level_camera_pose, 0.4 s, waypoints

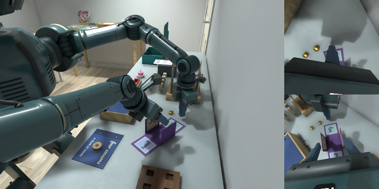R 42 368 477, 48 76 44, 67 1 -74, 74. L 156 436 581, -1 100 0, 29 0 -96, 0. Base. Camera 470, -1 51 86, 100 2 0
R510592369548576544567501426074 L539609395499600500529500404000 B500500500

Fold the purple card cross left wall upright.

R511597369548576544567501426074 L539615395500600501529501404000
